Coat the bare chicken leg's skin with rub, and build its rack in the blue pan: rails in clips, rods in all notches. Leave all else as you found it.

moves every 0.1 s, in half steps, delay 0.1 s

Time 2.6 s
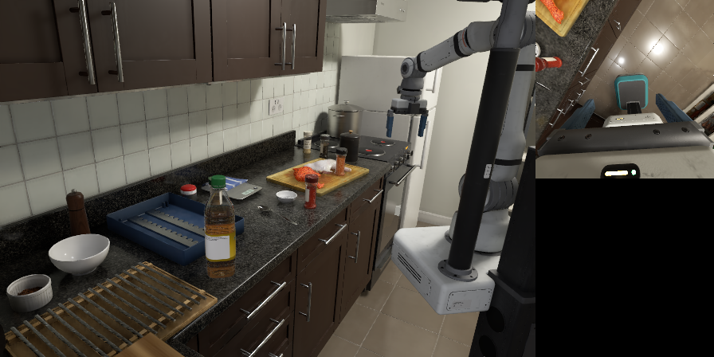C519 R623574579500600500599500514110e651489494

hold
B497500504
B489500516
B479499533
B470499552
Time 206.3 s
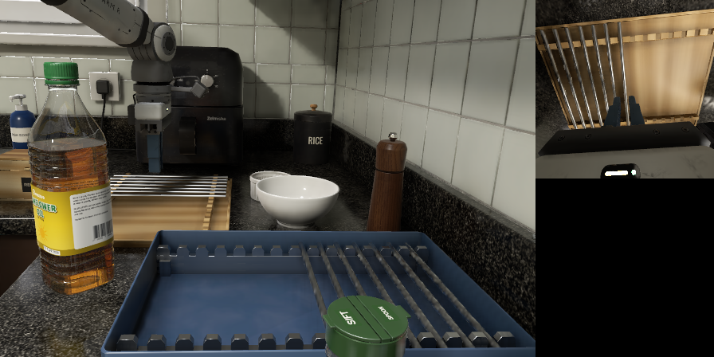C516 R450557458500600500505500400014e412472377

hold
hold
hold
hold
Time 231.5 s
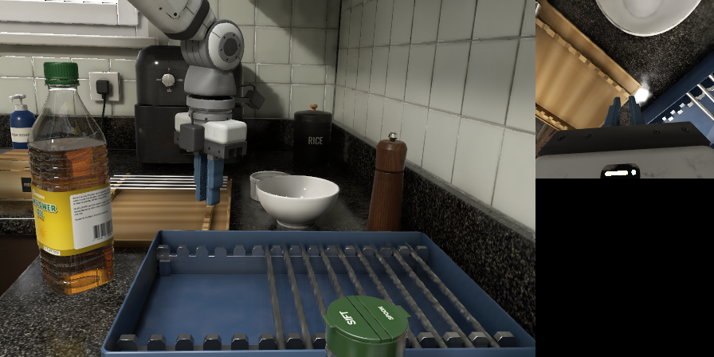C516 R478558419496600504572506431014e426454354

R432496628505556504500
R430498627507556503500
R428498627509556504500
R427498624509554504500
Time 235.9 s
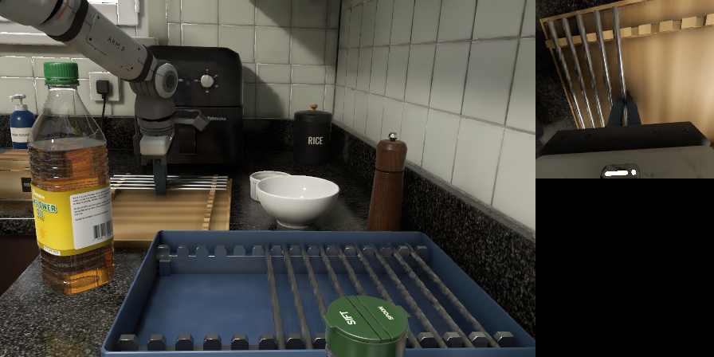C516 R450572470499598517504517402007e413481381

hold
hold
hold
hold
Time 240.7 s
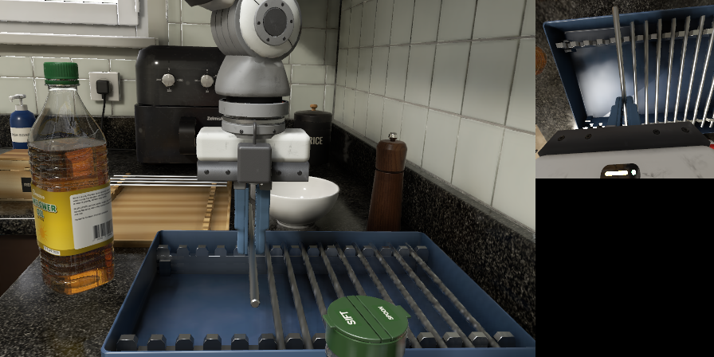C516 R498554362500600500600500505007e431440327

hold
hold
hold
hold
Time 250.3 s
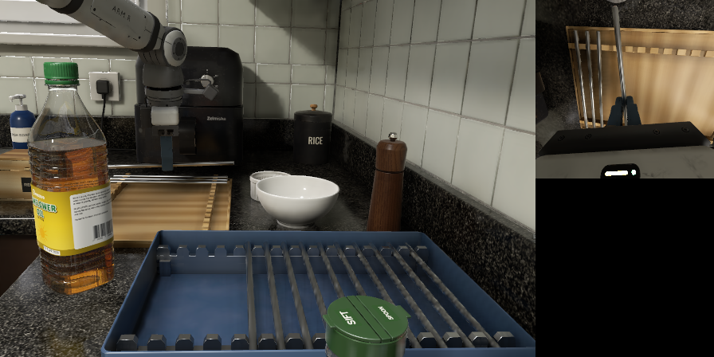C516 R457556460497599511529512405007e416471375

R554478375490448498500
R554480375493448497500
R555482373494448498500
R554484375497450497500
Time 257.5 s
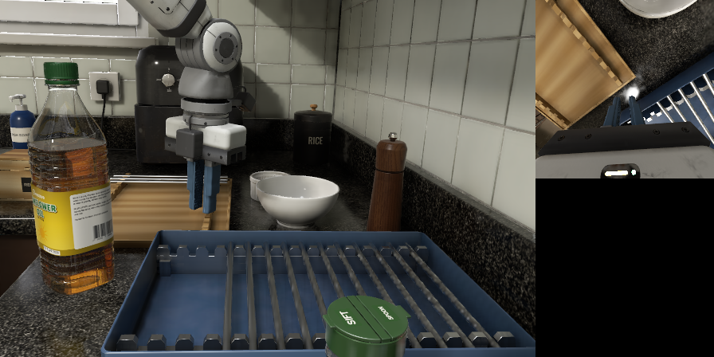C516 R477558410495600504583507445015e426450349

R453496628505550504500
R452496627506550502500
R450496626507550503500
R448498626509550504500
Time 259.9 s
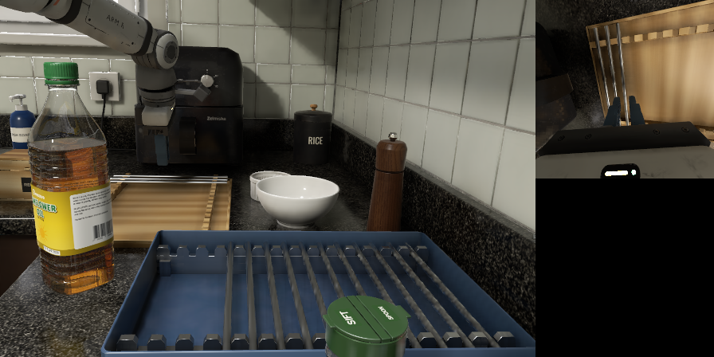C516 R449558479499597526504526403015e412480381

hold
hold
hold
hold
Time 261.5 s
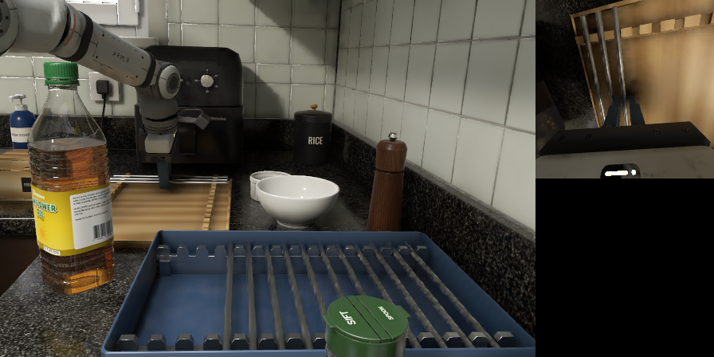C516 R449572482499597526504526403015e413493385

hold
hold
hold
hold
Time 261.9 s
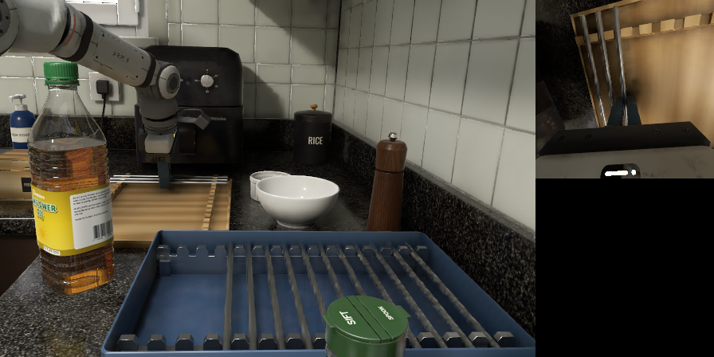C516 R449572482499597525504526403007e413493385

hold
hold
hold
hold
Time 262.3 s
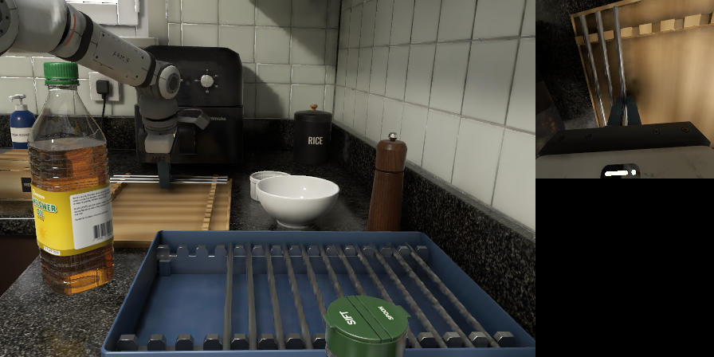C516 R449572482499597525504526403007e413493385

hold
hold
R501460498
R505424487498496499500
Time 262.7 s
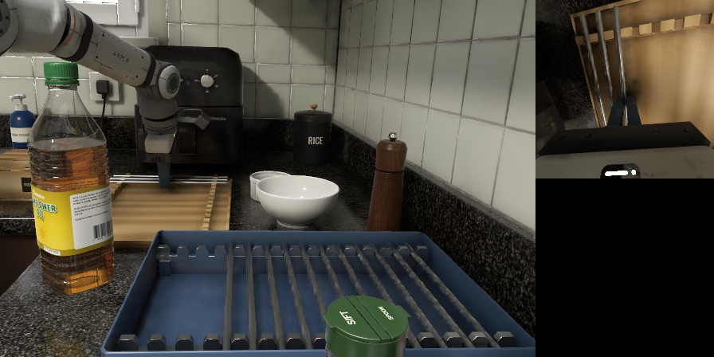C516 R449571482498597525504525403007e413493385

R521420446493478495500
R538446401488458493500
R550464376485448494500
R551474367482446495500
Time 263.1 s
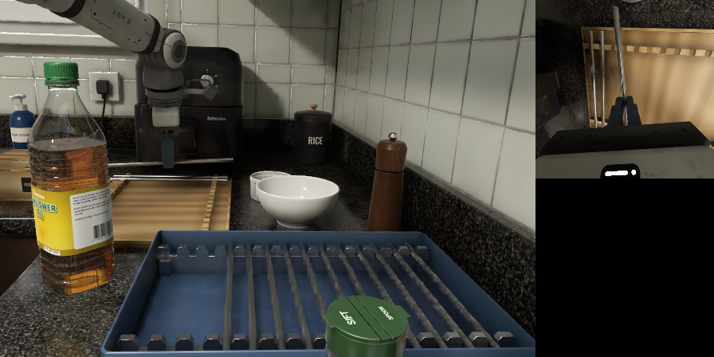C516 R455557468497598520525520405007e414477379

R549482367484446496500
R548486368488448498500
R547488366493450497500
R545492365494450498500
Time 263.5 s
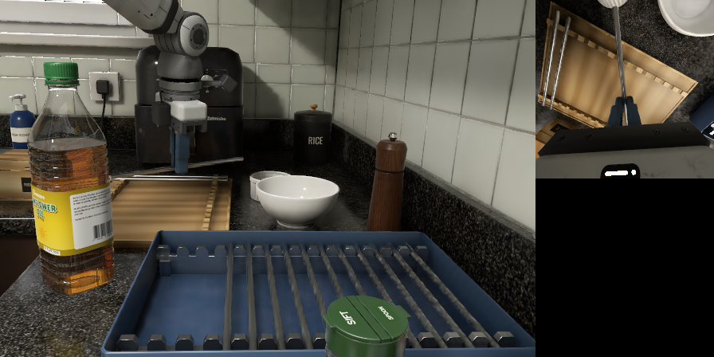C516 R466553437494599509564510423007e420457362

R541496366495450496500
R541500366497452497500
R539500365497452497500
R537500364497452497500
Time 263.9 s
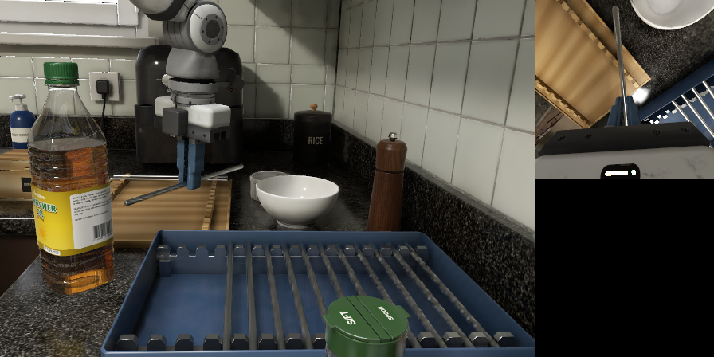C516 R474552412494600505584508447007e422449351

R532502365498454495500
R530504364498454495500
R530504364496454494500
R529504368497456492500
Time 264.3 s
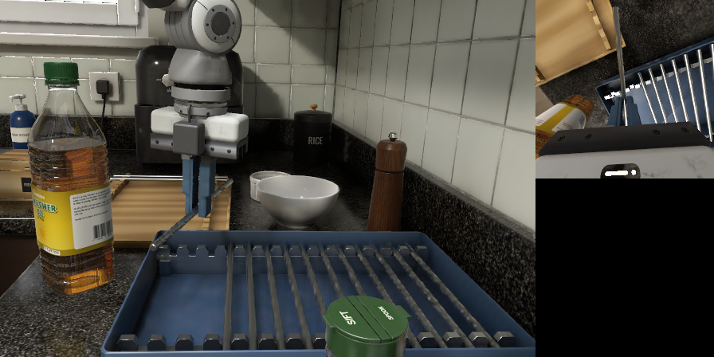C516 R481553383496600502598504479007e423440337

R523502389497462492500
R515500416498470495500
R509500454
R504500484498496499500
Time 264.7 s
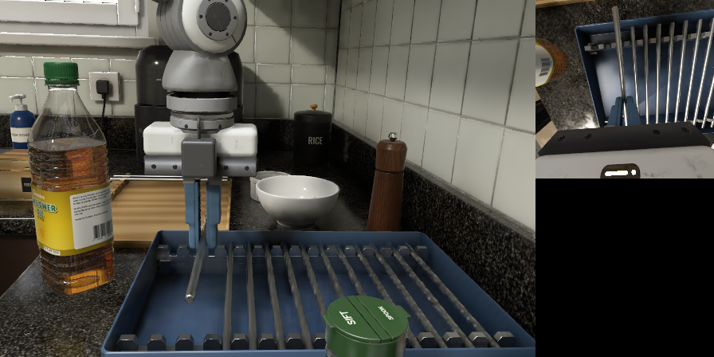C516 R485553361500600501600500505007e423435325

hold
R499500502
hold
hold
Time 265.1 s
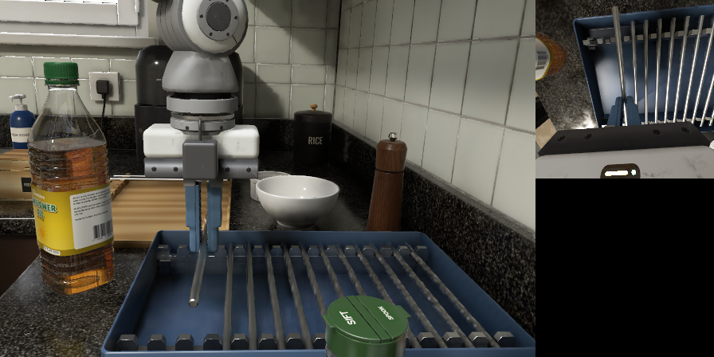C516 R485553361500600500600500505007e423435325

hold
hold
hold
hold
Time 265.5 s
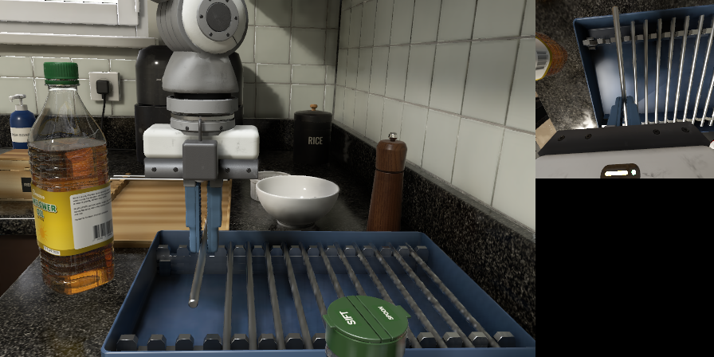C516 R485553361500600500600500505007e423435325

hold
hold
hold
hold
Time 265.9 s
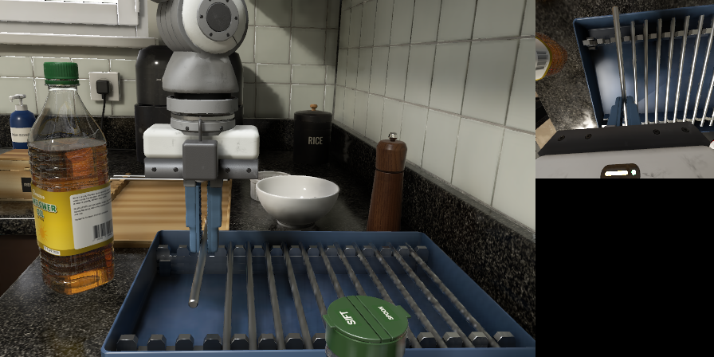C516 R485553361500600500600500505007e423435325

hold
hold
hold
hold
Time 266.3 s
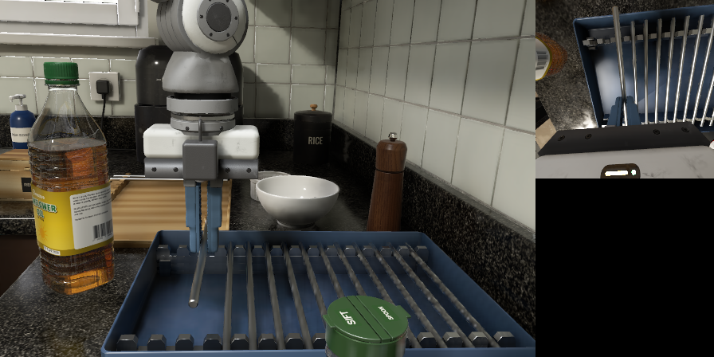C516 R485553361500600500600500505007e423435325

hold
hold
hold
hold
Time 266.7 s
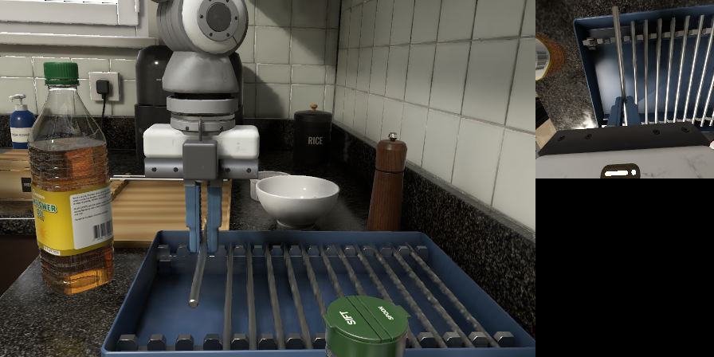C516 R485553361500600500600500505007e423435325

hold
hold
hold
hold
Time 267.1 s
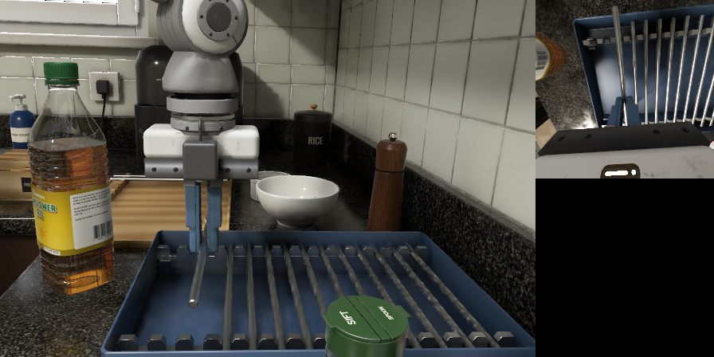C516 R485553361500600500600500505007e423435325

hold
R500526500
R502554501
R501560503
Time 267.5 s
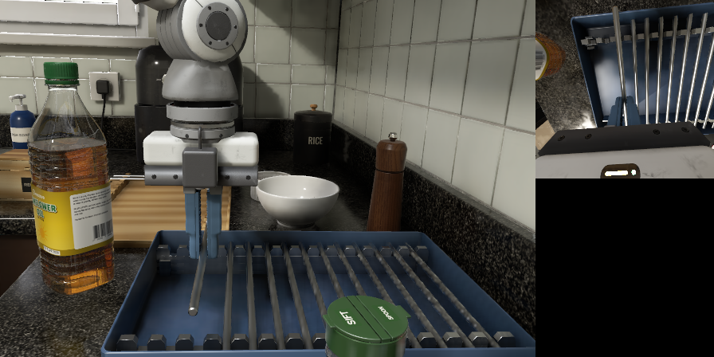C516 R485557361500600500600500505007e424436326

R500548500
R498534499
R498526499
R500514500
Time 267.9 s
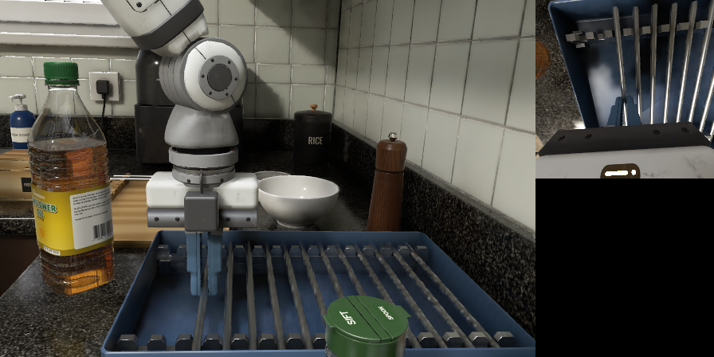C516 R485568361500600500600500505007e430441329

hold
hold
hold
hold
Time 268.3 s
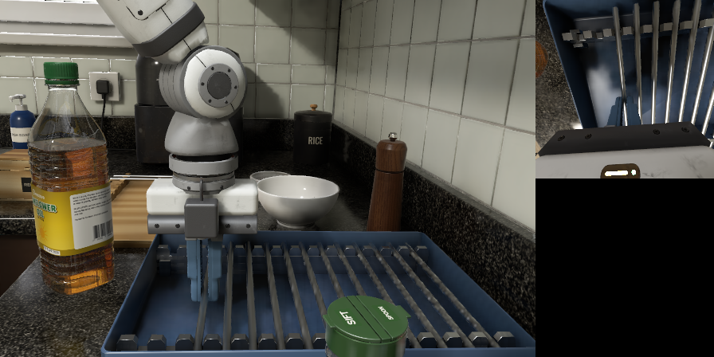C516 R485568361500600500600500505007e430441329

hold
hold
hold
hold
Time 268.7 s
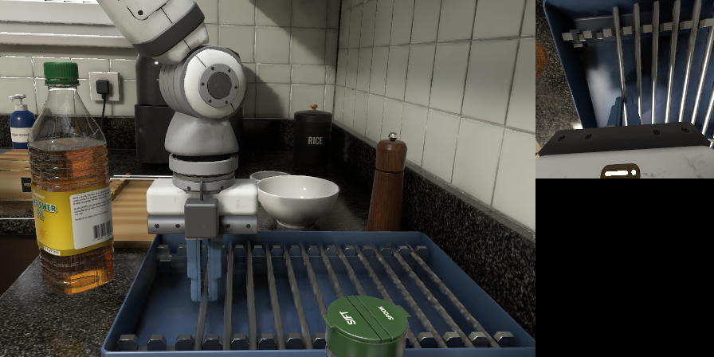C516 R485568361500600500600500505007e430441329

hold
hold
hold
hold
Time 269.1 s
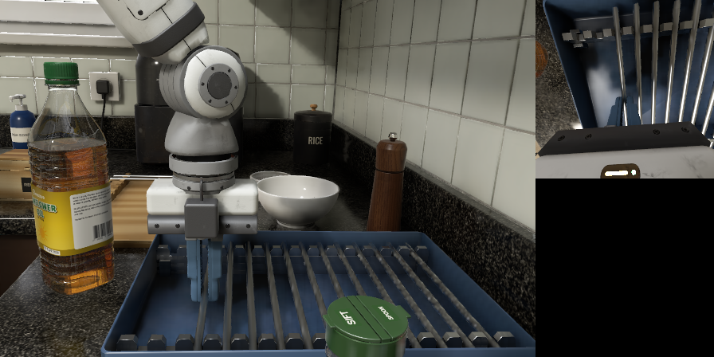C516 R485568361500600500600500505007e430441329

hold
hold
hold
hold
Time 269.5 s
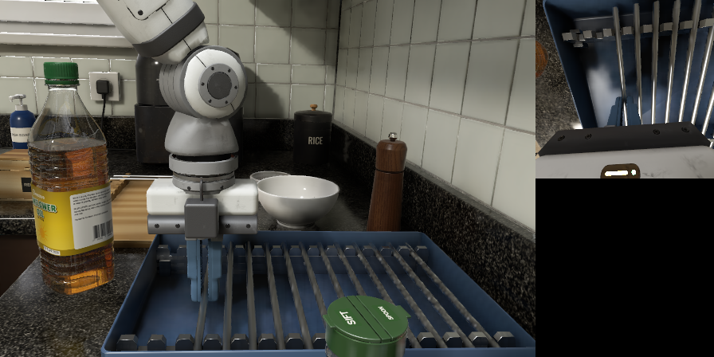C516 R485568361500600500600500505007e430441329

hold
hold
R500500500500500500510
R500500500500500500507
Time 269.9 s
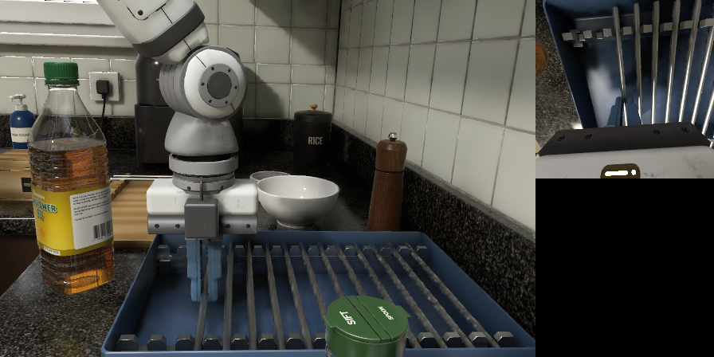C516 R485568361500600500600500505007e430441329

hold
hold
R500496500
R499466502
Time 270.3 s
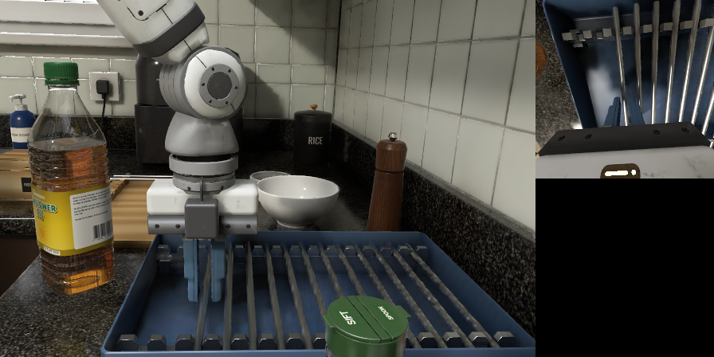C516 R485568361500600500600500505014e430441329

R498432510500502500500
R486438553503518503500
R475468604504538506500
R473494633504548506500
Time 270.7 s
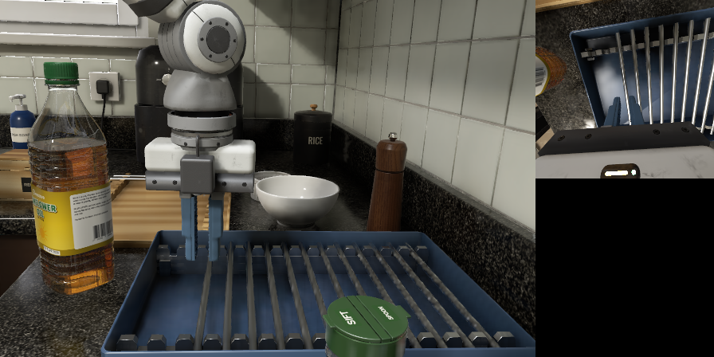C516 R483557368499600501600501496014e425437329

R471504637503550508500
R468506633503550508500
R468508635506550507500
R467506637506548507500
